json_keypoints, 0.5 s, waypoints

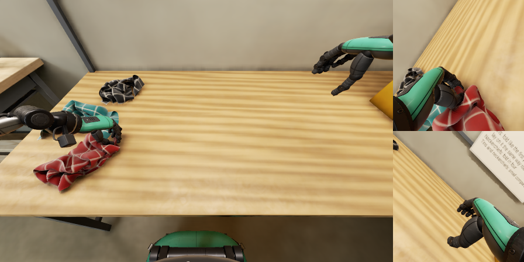R 509 -365 1058, 19 3 -98, 97 17 20, 70, tips 15 4 124, 21 89 125, 4 89 125, -13 90 122, -27 89 109. L 458 308 836, 0 0 -100, -77 64 0, 6, tips 15 -37 124, 21 -57 126, 4 -58 125, -13 -58 121, -28 -59 109. Base. Head 0 42. Camera 144 -1 1272, 64 0 -77, 0 -100 0
{"right": {"points": [485.4, -369.0, 1175.4, 465.3, -372.6, 1048.9, 551.9, -357.5, 1066.5], "thumb": [15.0, 4.5, 124.2], "index": [21.0, 89.1, 125.3], "middle": [3.7, 89.3, 125.3], "ring": [-12.6, 89.6, 122.0], "little": [-27.3, 89.0, 109.2]}, "left": {"points": [458.2, 307.5, 956.3, 448.4, 316.3, 836.3, 468.0, 299.8, 836.3], "thumb": [14.6, -37.0, 123.7], "index": [21.2, -57.2, 125.5], "middle": [4.0, -58.2, 125.4], "ring": [-12.6, -57.6, 121.5], "little": [-27.9, -59.4, 108.8]}, "base": [0.0, 0.0, 0.000], "head": [-0.001, 0.731]}

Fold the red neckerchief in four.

{"right": {"points": [486.4, -368.1, 1175.3, 466.0, -371.9, 1048.9, 552.6, -356.9, 1066.2], "thumb": [15.0, 4.2, 124.2], "index": [21.0, 88.5, 125.3], "middle": [3.7, 89.2, 125.3], "ring": [-12.5, 89.0, 122.0], "little": [-27.2, 90.4, 108.8]}, "left": {"points": [458.0, 308.0, 951.8, 450.0, 314.6, 831.8, 465.4, 301.7, 831.8], "thumb": [17.5, -57.3, 116.0], "index": [20.1, -43.5, 121.1], "middle": [3.9, -51.7, 122.8], "ring": [-12.6, -50.9, 121.5], "little": [-27.9, -52.8, 108.8]}, "base": [0.0, 0.1, 0.000]}
